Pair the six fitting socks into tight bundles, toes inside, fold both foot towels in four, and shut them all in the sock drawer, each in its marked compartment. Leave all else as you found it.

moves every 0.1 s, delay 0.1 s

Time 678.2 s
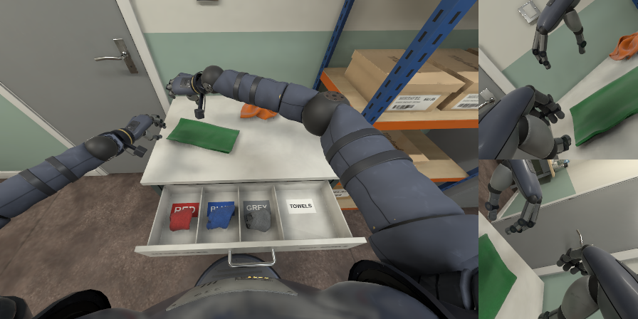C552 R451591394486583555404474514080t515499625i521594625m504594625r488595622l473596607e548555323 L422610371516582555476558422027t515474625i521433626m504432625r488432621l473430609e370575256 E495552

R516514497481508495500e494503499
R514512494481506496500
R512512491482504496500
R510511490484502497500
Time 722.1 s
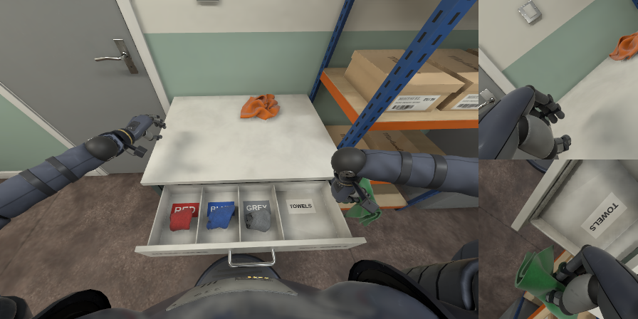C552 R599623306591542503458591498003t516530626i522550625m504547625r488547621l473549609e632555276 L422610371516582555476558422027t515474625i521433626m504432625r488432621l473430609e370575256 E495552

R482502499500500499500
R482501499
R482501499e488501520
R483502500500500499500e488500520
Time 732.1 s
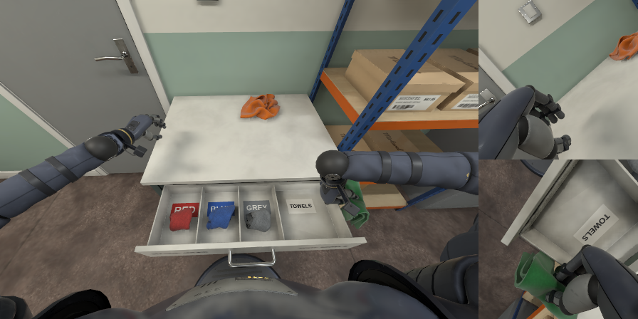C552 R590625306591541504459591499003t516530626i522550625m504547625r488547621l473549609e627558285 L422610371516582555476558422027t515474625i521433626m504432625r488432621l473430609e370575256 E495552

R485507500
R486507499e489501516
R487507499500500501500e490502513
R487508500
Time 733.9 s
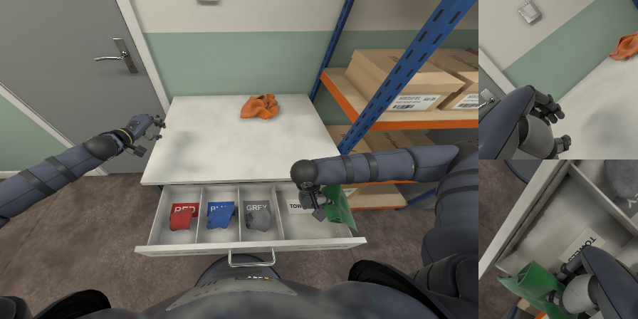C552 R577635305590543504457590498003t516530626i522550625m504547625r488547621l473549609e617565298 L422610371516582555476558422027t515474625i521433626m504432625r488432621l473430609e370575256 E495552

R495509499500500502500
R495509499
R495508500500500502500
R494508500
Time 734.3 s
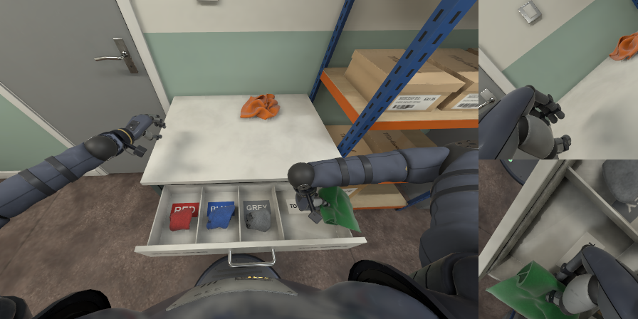C552 R575639305589545504455589498003t516530626i522550626m504547625r488547621l473549609e615567299 L422610371516582555476558422027t515474625i521433626m504432625r488432621l473430609e370575256 E495552

R494508500500500502500
R494508500500500502500
R494507500500500502500
R495507499500500503500
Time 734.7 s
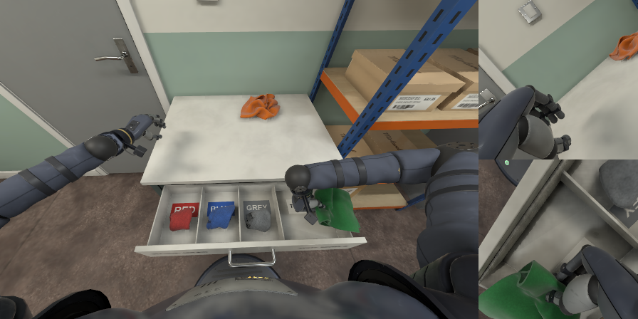C552 R572642305588548504452588498003t516530626i522550626m504547625r488547621l473549609e614569300 L422610371516582555476558422027t515474625i521433626m504432625r488432621l473430609e370575256 E495552

R495506499500500503500
R495505500500500502500
R496504500
R498502500500500501500
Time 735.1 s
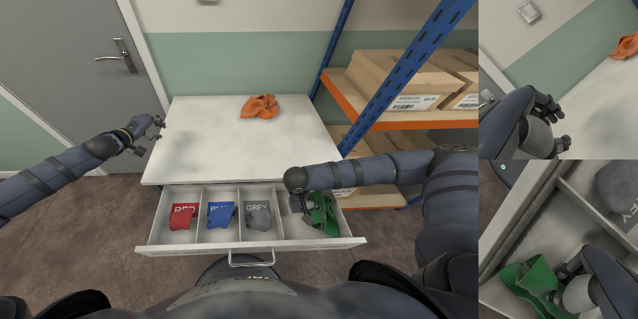C552 R570645305586551503449586498003t516530626i522550626m504547625r488547621l473549609e613570300 L422610371516582555476558422027t515474625i521433626m504432625r488432621l473430609e370575256 E495552

hold
hold
hold
R499499500
R496498500
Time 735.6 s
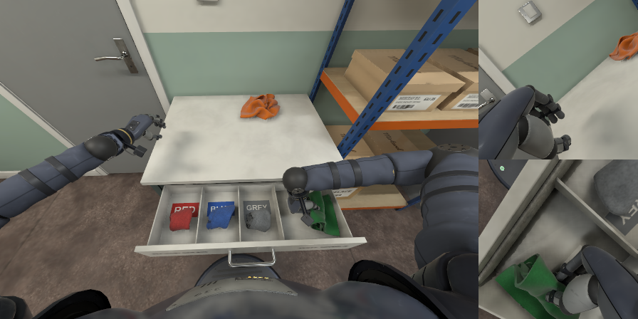C552 R569646305586552503448586498003t516530626i522550626m504547626r488547621l473549609e613570300 L422610371516582555476558422027t515474625i521433626m504432625r488432621l473430609e370575256 E495552

R495497500
R495497501500500501500
R495497501
R495498500
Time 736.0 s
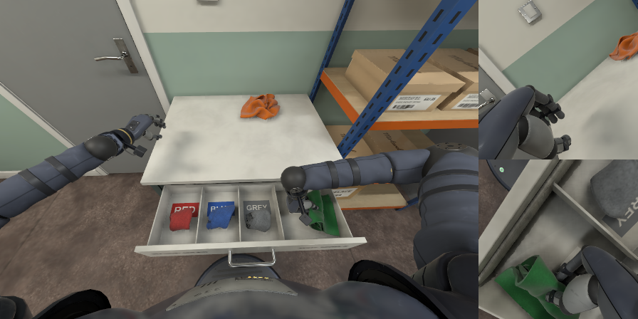C552 R567644305585552503448585498003t516530626i522550626m504548626r488547621l473549609e612570301 L422610371516582555476558422027t515474625i521433626m504432625r488432621l473430609e370575256 E495552

R495498500
R494498500500500501500
R494499501
R495499500500500501500
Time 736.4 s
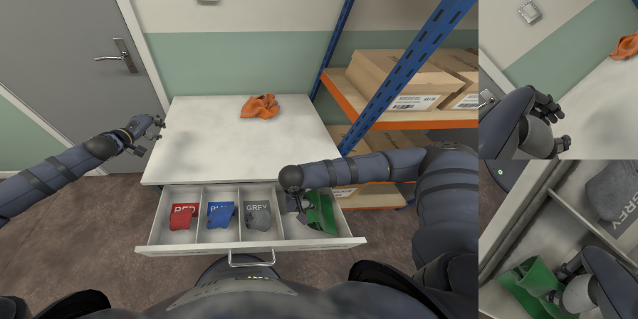C552 R565644305585553503447585498003t516530626i522550626m504548626r488547621l473549609e610571302 L422610371516582555476558422027t515474625i521433626m504432625r488432621l473430609e370575256 E495552

R495499500500500501500
R494499500500500502500e498497503
R495500501500500503500
R495501501500500504500
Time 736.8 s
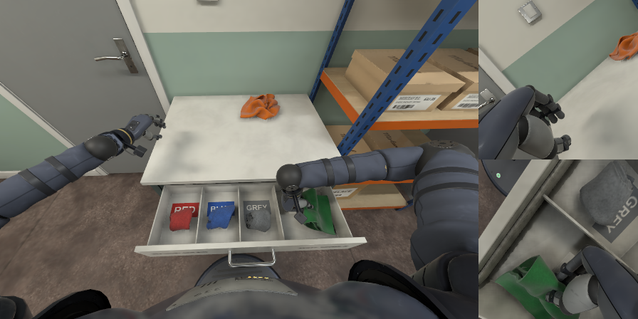C552 R562643306583555504445583498003t516530626i522550626m504548626r488547621l473549609e609570303 L422610371516582555476558422027t515474625i521433626m504432625r488432621l473430609e370575256 E495552

R495501500500501505500
R496502499500500505500
R497503500500500505500
R497504500500500505500
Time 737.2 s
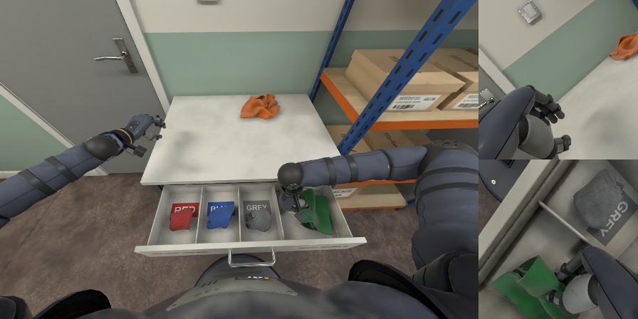C552 R560644306579561503439579498003t516531626i522550626m504548626r488547621l473549609e611570302 L422610371516582555476558422027t515474625i521433626m504432625r488432621l473430609e370575256 E495552

R497504500500500504500
R498504500500500504500
R498504500500500504500
R499505500500500504500
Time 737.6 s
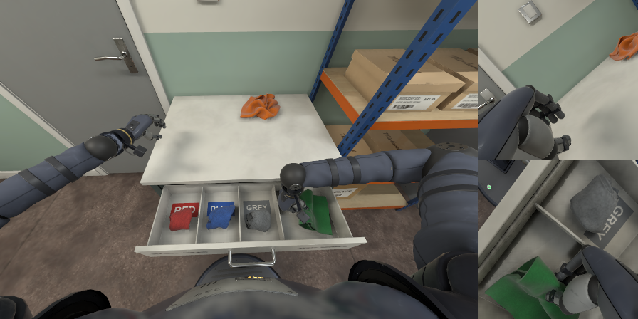C552 R559646306575566503434575498003t516531625i522551626m504548626r488547621l473549609e613571300 L422610371516582555476558422027t515474625i521433626m504432625r488432621l473430609e370575256 E495552

R499505500500500504500
R499504500500500503500
hold
hold
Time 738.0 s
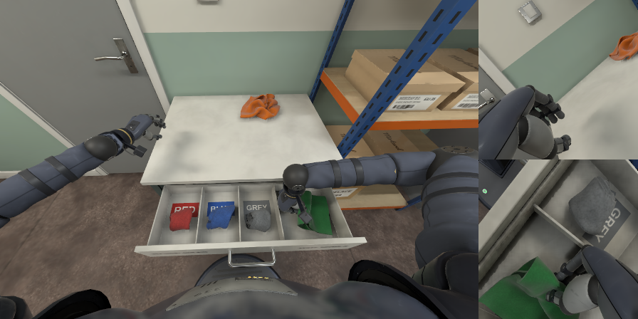C552 R558649306572569503431572498003t516531625i522551626m504548626r488547621l473549609e614571299 L422610371516582555476558422027t515474625i521433626m504432625r488432621l473430609e370575256 E495552

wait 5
R500499500
R499497500500499501500
R498495500499498502500
R498494500499498503500
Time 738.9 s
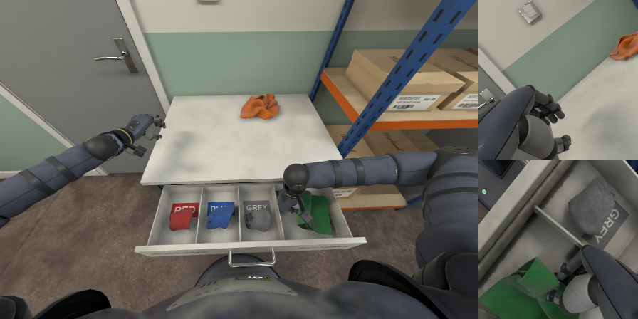C552 R558647306571570504430571496003t516531625i522551626m504548626r488547621l473549609e614570298 L422610371516582555476558422027t515474625i521433626m504432625r488432621l473430609e370575256 E495552

R498494500500498503500
R498494500500498503500
R498494500500498502500
R498495500500498503500
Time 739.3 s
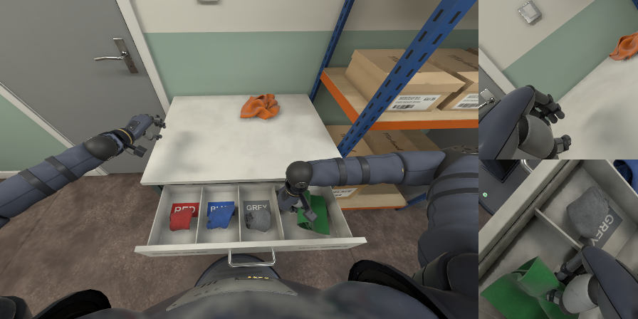C552 R557645306568573506427568494003t517532625i522551626m504549626r488547621l473549609e616569297 L422610371516582555476558422027t515474625i521433626m504432625r488432621l473430609e370575256 E495552

R498495500499498504500
R498495500499497504500
R498497501500497505500
R498499501500498506500
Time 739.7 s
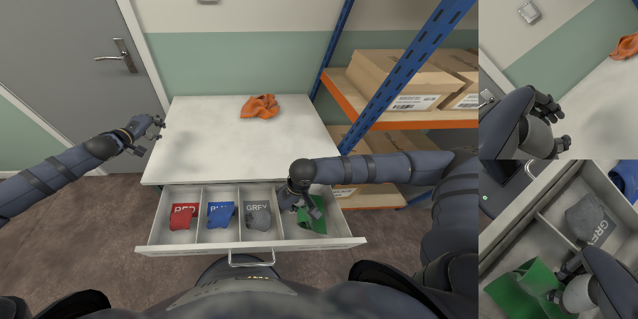C552 R556643306563577508423563490003t517532625i522552626m504549626r488547621l473549609e618568295 L422610371516582555476558422027t515474625i521433626m504432625r488432621l473430609e370575256 E495552

R498500500499499506500
R498501500499499506500
R499502500499499507500
R499502500499499507500
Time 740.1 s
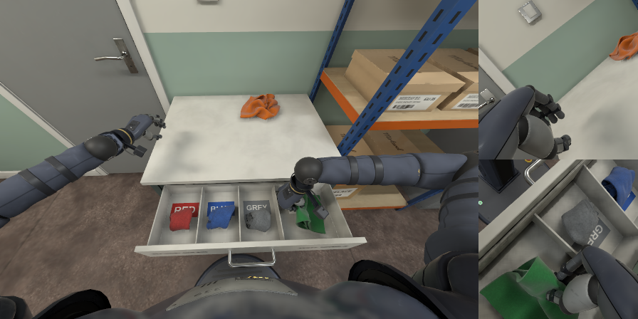C552 R555644306555583508418556488003t517532625i522552626m504549627r488547621l473549609e621567292 L422610371516582555476558422027t515474625i521433626m504432625r488432621l473430609e370575256 E495552

R499502500499499507500
R499502500499499507500
R500503501499499507500i496475488
R501504500499500506500
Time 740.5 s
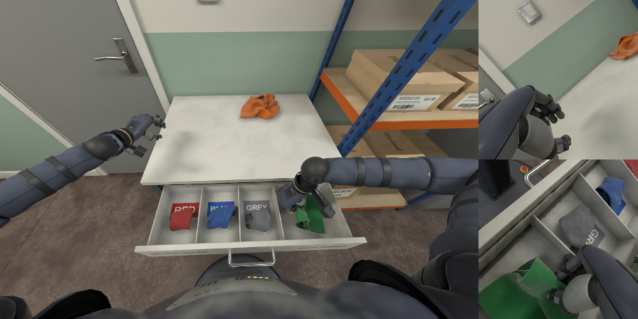C552 R554645306546588507413547486003t517533625i522553626m504549627r488547621l473549609e624567288 L422610371516582555476558422027t515474625i521433626m504432625r488432621l473430609e370575256 E495552

R501504500499500506500
R500504500499500506500
R500505500499500506500
R501505500500500505500
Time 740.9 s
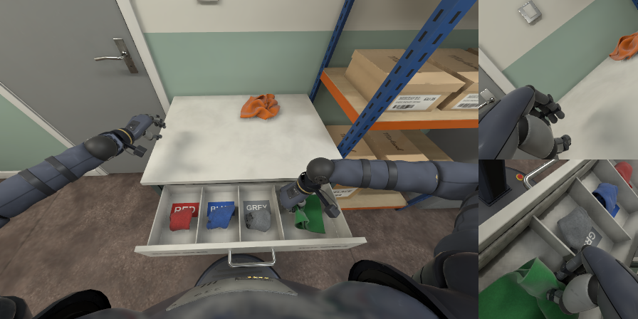C552 R554647307538592506409539485003t517533625i522553626m504550627r488547621l473549609e626567284 L422610371516582555476558422027t515474625i521433626m504432625r488432621l473430609e370575256 E495552

R501505500500500505500
R501504500499500504500
hold
R500501499
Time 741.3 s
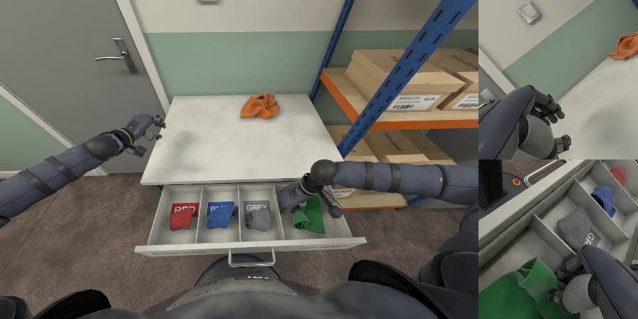C552 R554649307534594505407534485003t517533625i522553626m504550627r488547621l473549609e628567283 L422610371516582555476558422027t515474625i521433626m504432625r488432621l473430609e370575256 E495552

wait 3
Rt503539481
R501499500t502530487i497483493m500493495r499505501l498505501
R503499500t499509496i499501498m499510500r499514501l498515501
R503499501t499493500i501514500m500520501r500517501l499522501
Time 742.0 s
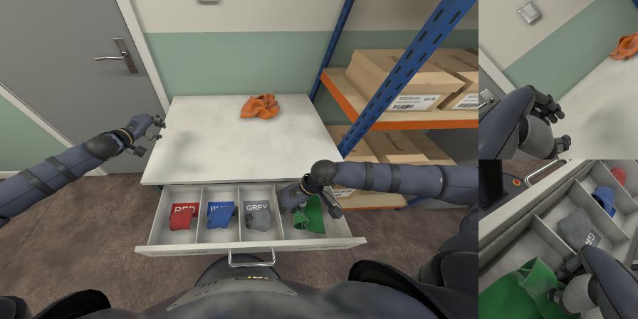C552 R554649306534594505407534485004t516534625i519555627m503551627r487550622l472552610e628567282 L422610371516582555476558422027t515474625i521433626m504432625r488432621l473430609e370575256 E495552

R503499501t500488500i503515498m501514499r500518500l501515500
R503499501t499487501i501513498m501511498r501511499l501505499
R503499500t500493500i500507499m500504498l501504499
R503498500t500499500i500501500l501504499
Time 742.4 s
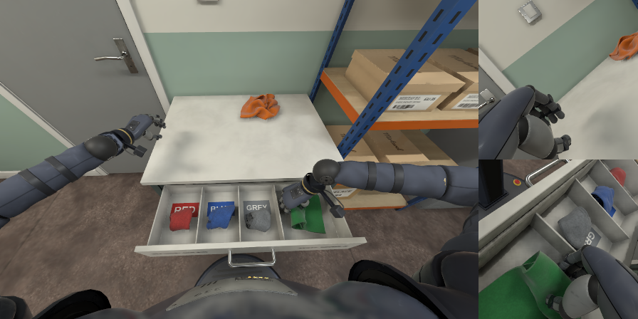C552 R555649307534594505407534485032t515523625i522571625m504570626r487570622l472569610e629566281 L422610371516582555476558422027t515474625i521433626m504432625r488432621l473430609e370575256 E495552

R503498500
R503499501
R502499501
R502499500
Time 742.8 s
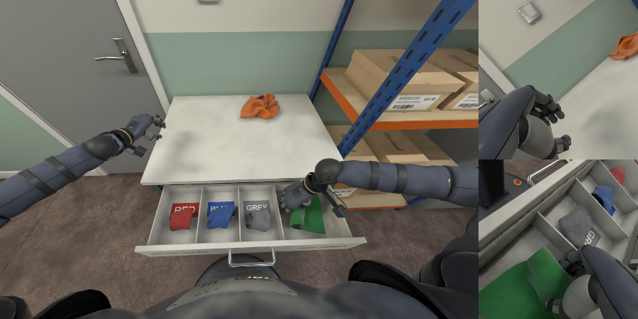C552 R557648307534594505407534485033t515523625i521571625m504571625r488571621l473573609e629566280 L422610371516582555476558422027t515474625i521433626m504432625r488432621l473430609e370575256 E495552

hold
hold
hold
R500496500
R500492500
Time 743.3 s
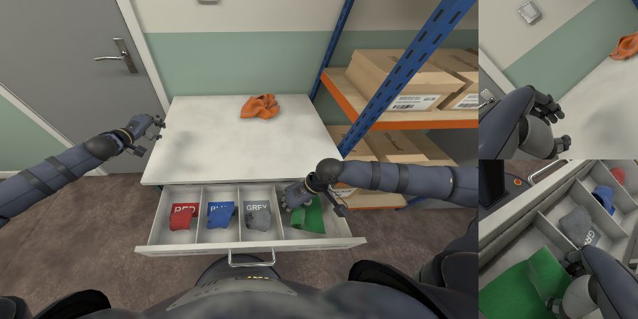C552 R557648307534594505407534485033t515523625i521571625m504571625r488571621l473573609e630565280 L422610371516582555476558422027t515474625i521433626m504432625r488432621l473430609e370575256 E495552

R500490500
R500489500
R500488500
R500488500
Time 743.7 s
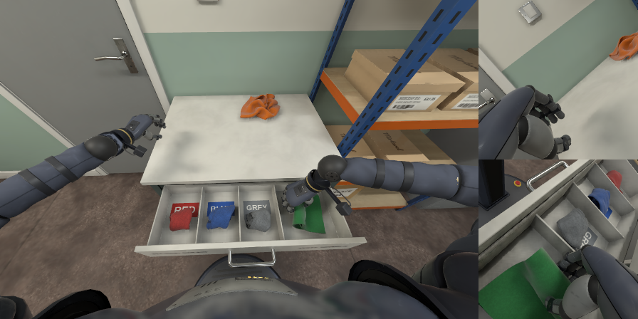C552 R557643307534594505407534485033t515523625i521571625m504571625r488571621l473573609e630564279 L422610371516582555476558422027t515474625i521433626m504432625r488432621l473430609e370575256 E495552

R500487500500501501500
R500487500500502502500
R500487500500502503500
R499487500499502503500
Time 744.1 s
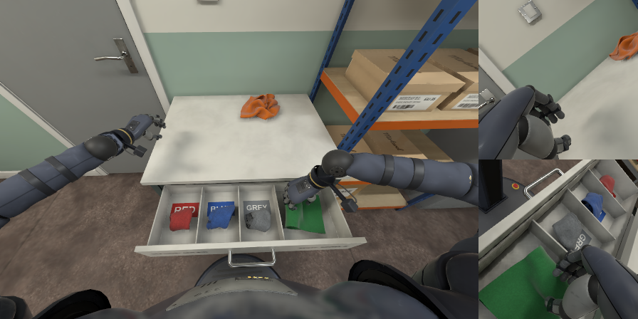C552 R557638307532595505406532487033t515523625i521571625m504571625r488571621l473573609e632562276 L422610371516582555476558422027t515474625i521433626m504432625r488432621l473430609e370575256 E495552

R498487500499503503500
R497487500500503503500
R497488500500502503500
R498489500500502502500
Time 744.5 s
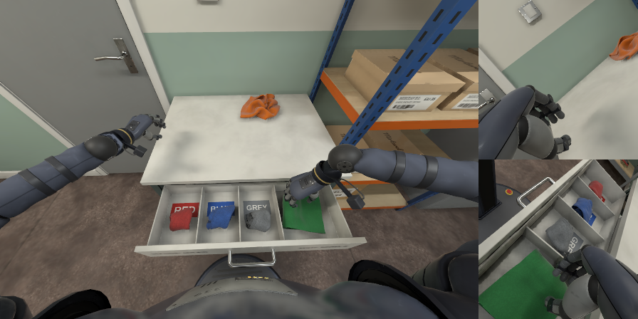C552 R556632307527596503404527490033t515523625i521571625m504571625r488571621l473573609e633560274 L422610371516582555476558422027t515474625i521433626m504432625r488432621l473430609e370575256 E495552

R498491500500502502500
R498492500500502502500
R498495500
R499498500
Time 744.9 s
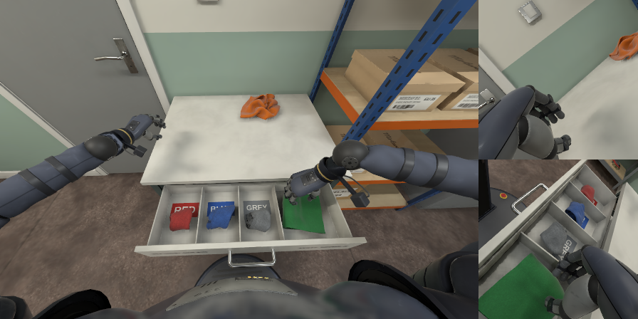C552 R555628307524597502403525493033t515523625i521571625m504571625r488571621l473573609e634559273 L422610371516582555476558422027t515474625i521433626m504432625r488432621l473430609e370575256 E495552

hold
hold
R499489504500503501500t500496500i500503500m500504500r500504500l500504500
R498477508500505503500e500492499
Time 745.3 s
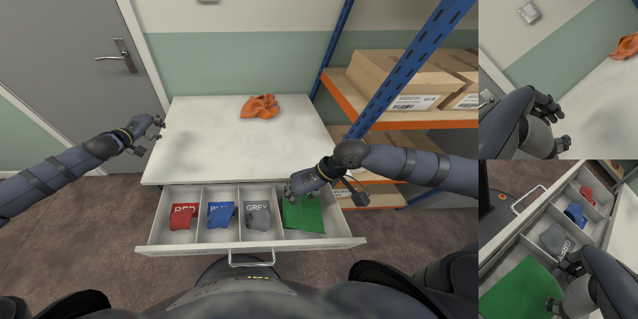C552 R554626307524597502403524494034t515522625i522572625m504572625r488572621l473574609e634559273 L422610371516582555476558422027t515474625i521433626m504432625r488432621l473430609e370575256 E495552

R497472510500506503500e500490500
R496472512499506503500
R495472513499507504500
R495474514500507504500
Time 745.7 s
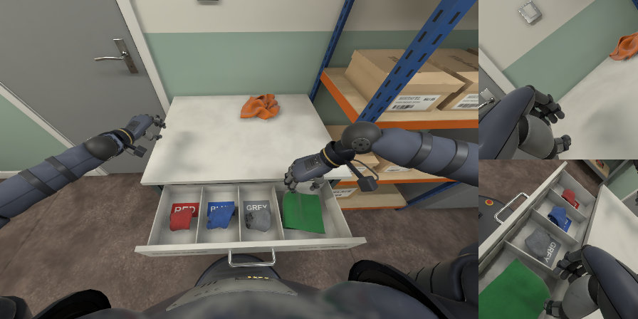C552 R552614312519598499402519504040t515519625i522574625m504575625r488575621l473577609e634555273 L422610371516582555476558422027t515474625i521433626m504432625r488432621l473430609e370575256 E495552

R494478516500507503500
R493481517500508503500
R492485519501510503500
R492488521501512503500
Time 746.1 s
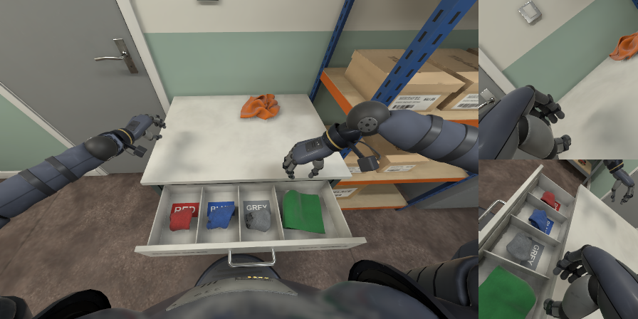C552 R549605320514599498402514516040t515519625i522574625m504575625r488575621l473577609e632554276 L422610371516582555476558422027t515474625i521433626m504432625r488432621l473430609e370575256 E495552

R490490524501513503500
R489490527502514502500
R488491529502514502500
R487492531502514502500e490495519
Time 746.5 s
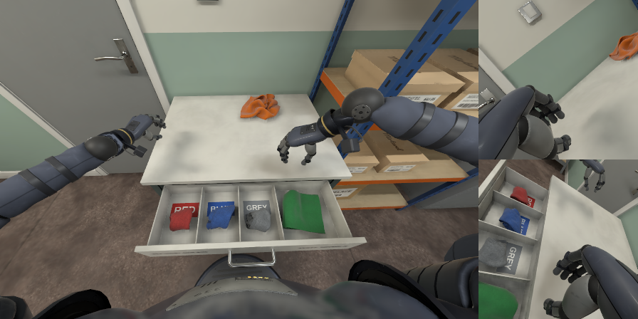C552 R544601331509600497407510536040t515519625i522574625m504575625r488575621l473577609e629554283 L422610371516582555476558422027t515474625i521433626m504432625r488432621l473430609e370575256 E495552

R486492533502515502500
R485492535502515502500
R484494536502515503500
R484494536502516503500
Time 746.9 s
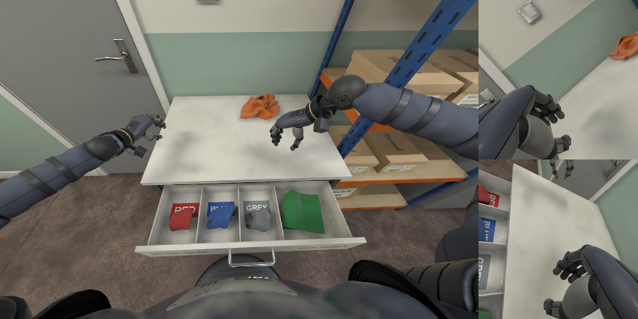C552 R538598347505600497418506557040t515519625i522574625m504575625r488575621l473577609e622553292 L422610371516582555476558422027t515474625i521433626m504432625r488432621l473430609e370575256 E495552

R484495536502516502500
R484496537502515502500e479494522
R484497536502515502500e479494521
R485498535502515502500
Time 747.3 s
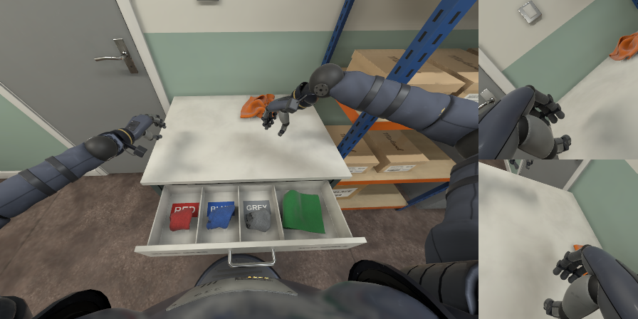C552 R530596363501600498433502574040t515519625i522574625m504575625r488575621l473577609e613550302 L422610371516582555476558422027t515474625i521433626m504432625r488432621l473430609e370575256 E495552

R485501534502515502500
R485503533502514501500
R484505533502514500500
R484506533502514500500
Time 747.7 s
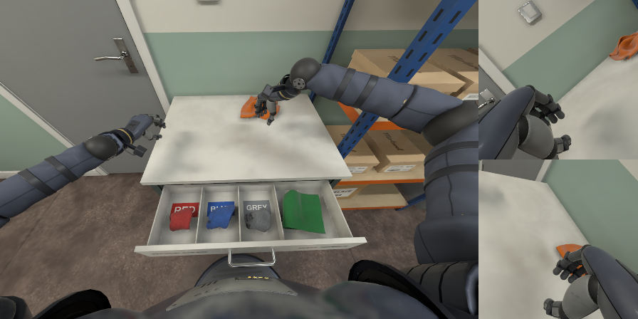C552 R523597378499600500451499587040t515519625i522574625m504575625r488575621l473577609e602551311 L422610371516582555476558422027t515474625i521433626m504432625r488432621l473430609e370575256 E495552

R484507533502513500500
R485508532502513500500e469501516
R485510531502513500500e468501515
R486510530502512500500e467503513
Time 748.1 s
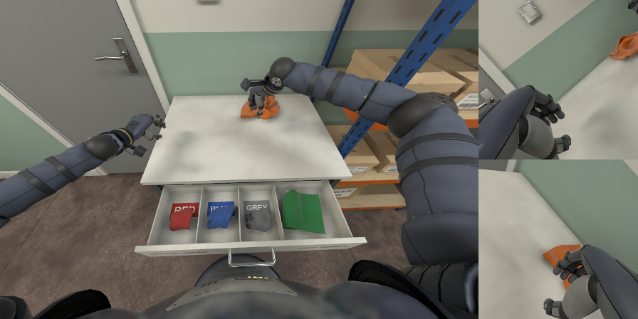C552 R516600392499600503470497595040t515519625i522574625m504575625r488575621l473577609e588552318 L422610371516582555476558422027t515474625i521433626m504432625r488432621l473430609e370575256 E495552

R488512529501512500500
R489512528501512500500
R490511526502511500500
R492511524502509500500
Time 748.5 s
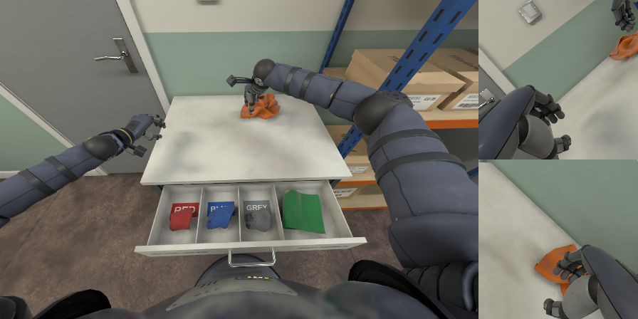C552 R511604405499600504487496599040t515519625i522574625m504575625r488575621l473577609e573554322 L422610371516582555476558422027t515474625i521433626m504432625r488432621l473430609e370575256 E495552

R493513523501506500500
R494515522501504500500
R496517520501503500500
R497516518500503500500
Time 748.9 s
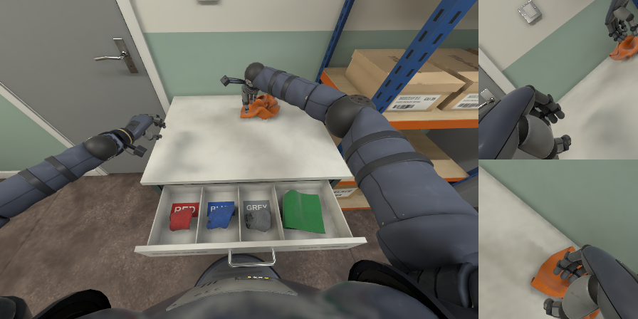C552 R508611414499600505494495600040t515519625i522574625m504575625r488575621l473577609e560558324 L422610371516582555476558422027t515474625i521433626m504432625r488432621l473430609e370575256 E495552

R498510511
hold
R501501500501500500500
hold
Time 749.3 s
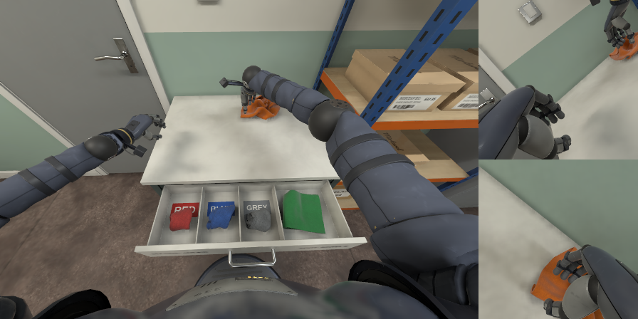C552 R508613417499600505496495600040t515519625i522574625m504575625r488575621l473577609e554560324 L422610371516582555476558422027t515474625i521433626m504432625r488432621l473430609e370575256 E495552

hold
R500504500
R500508500501500500500
R500511500
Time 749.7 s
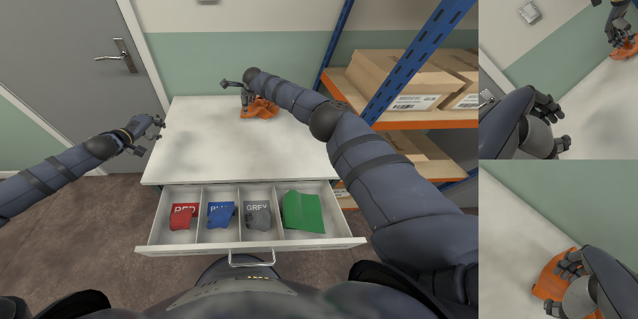C552 R508615417499600505496495600040t515519625i522574625m504575625r488575621l473577609e554561323 L422610371516582555476558422027t515474625i521433626m504432625r488432621l473430609e370575256 E495552

R501513500501500500500
R500513500501500500500
R500513500
R500512500
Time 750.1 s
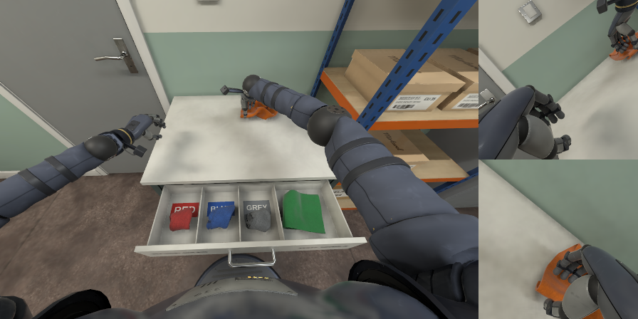C552 R508621417499600506496494600040t515519625i522574625m504575625r488575621l473577609e554564323 L422610371516582555476558422027t515474625i521433626m504432625r488432621l473430609e370575256 E495552

R500510500
hold
R500502500
R500500500
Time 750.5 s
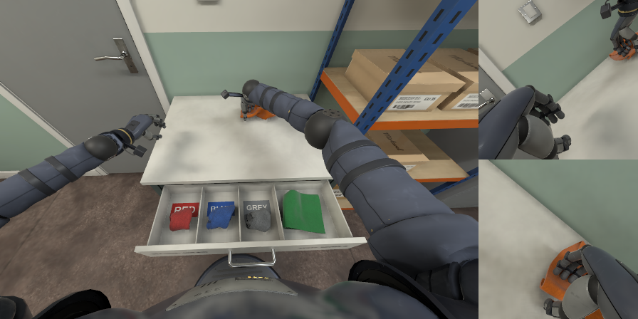C552 R508624417500600506496493600040t515519625i522574625m504575625r488575621l473577609e553566323 L422610371516582555476558422027t515474625i521433626m504432625r488432621l473430609e370575256 E495552

hold
Rt500506500i499497500m500496500r500496500l500496500
Ri499496500m500495500r500495500l500495500
R500499501t500506500i500496500m500495500l500495500
Rt500505500i500496500m500495500r500496500l500495500
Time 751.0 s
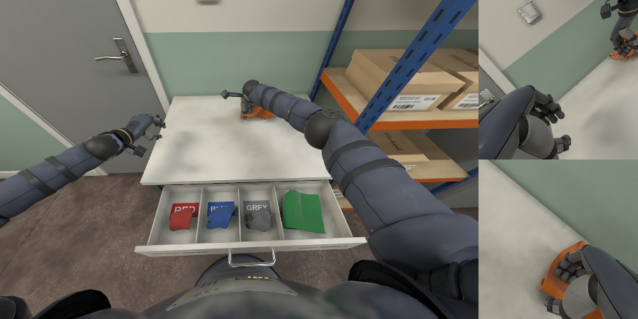C552 R508624418500600506496494600030t515525625i521570625m504570625r488570621l473572609e553566323 L422610371516582555476558422027t515474625i521433626m504432625r488432621l473430609e370575256 E495552

R500501501t500504500i500496500m500495500r500496500l500495500
R500502501499500500500t500504500i500496500m500495500r500496500l500495500
R500503501t500504500i500496500m500495500r500496500l500495500
R500502501t500504500i500496500m500495500r500496500l500495500
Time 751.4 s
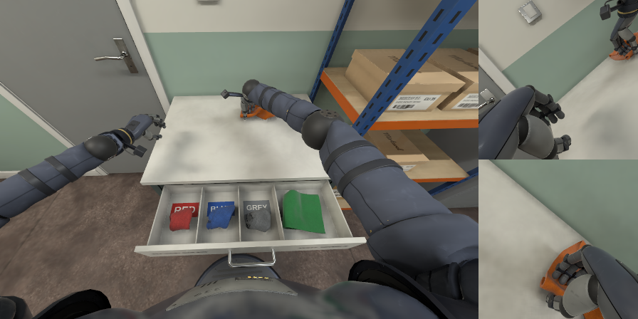C552 R508624418500600506496494600019t515530625i521565625m504564625r488565621l472566609e551566323 L422610371516582555476558422027t515474625i521433626m504432625r488432621l473430609e370575256 E495552

R500502501t500505500i500496500m500495500r500496500l500495500
R500503501499500500500t500505500i500496500m500495500r500496500l500495500
R500504501t500505500i500496500m500495500r500496500l500495500
Rt500505500i500495500m500495500r500496500l500495500
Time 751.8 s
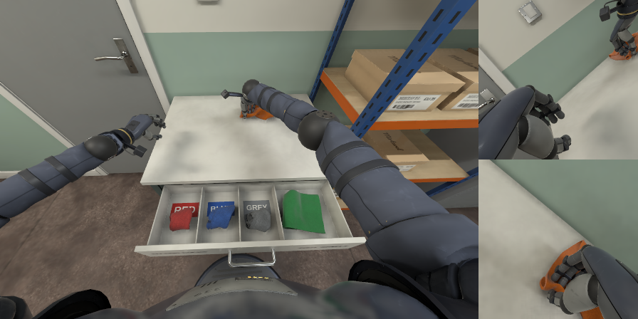C552 R508625419499600505496495600009t515535625i521561625m504558625r488560621l472559609e548566322 L422610371516582555476558422027t515474625i521433626m504432625r488432621l473430609e370575256 E495552

R500504500499500499500t500506500i500495500m500495500r500496500l500494500
R500504501t500507500i500495500m500494500r500496500l500494500
R501504501498500500500t499509499i500494500m500496500r500496500l500494500
R501504500t499504498i500493499m501499499r500495500l501495500
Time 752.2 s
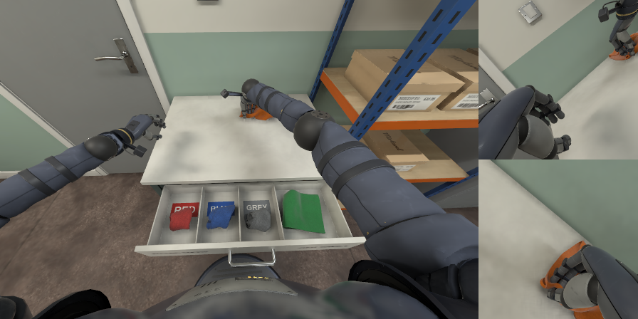C552 R508624420500600504496496600004t516537626i521557626m503554627r488555621l472552610e545566322 L422610371516582555476558422027t515474625i521433626m504432625r488432621l473430609e370575256 E495552

Ri500492499r500495500
R501504499t500514496i500493498m501495498r500493500
Rt502528490i499487495m500491497
Rt504540481i498481490m500488495
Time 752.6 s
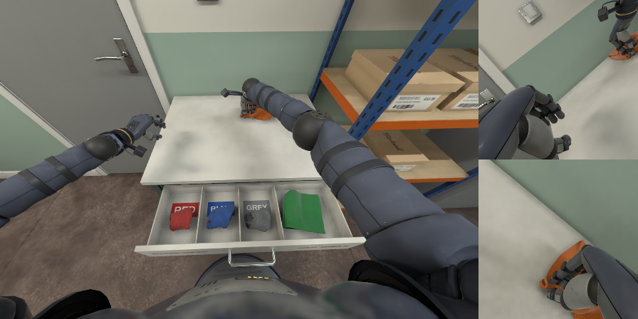C552 R508624419500600504496496600001t516538626i521555627m504554626r488548622l473549609e546566322 L422610371516582555476558422027t515474625i521433626m504432625r488432621l473430609e370575256 E495552

Rt504541478i498479489m501488494
R501504500
Rt503538479
Ri496478490
